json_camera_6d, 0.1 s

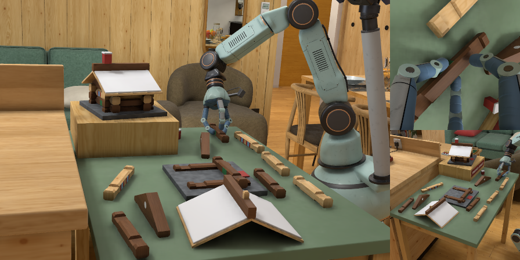R 81 -2 1640, 6 93 -37, -76 -19 -62, 32, tips 0 -20 147, 28 16 147, -17 12 146. Base. Camera 426, 6 -97 -25
{"arm": {"position": [0.081, -0.002, 1.640], "rotation": [0.647, -0.319, -0.692, -0.760, -0.193, -0.621], "gripper": 0.032, "thumb": [0.000, -0.020, 0.147], "index": [0.028, 0.016, 0.147], "middle": [-0.017, 0.012, 0.146]}, "base": [0.000, 0.000, 0.000]}

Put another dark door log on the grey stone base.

{"arm": {"position": [0.081, -0.005, 1.639], "rotation": [0.647, -0.319, -0.692, -0.760, -0.193, -0.621], "gripper": 0.018, "thumb": [0.000, -0.015, 0.145], "index": [0.027, 0.016, 0.147], "middle": [-0.012, 0.005, 0.143]}, "base": [0.000, 0.000, 0.000]}
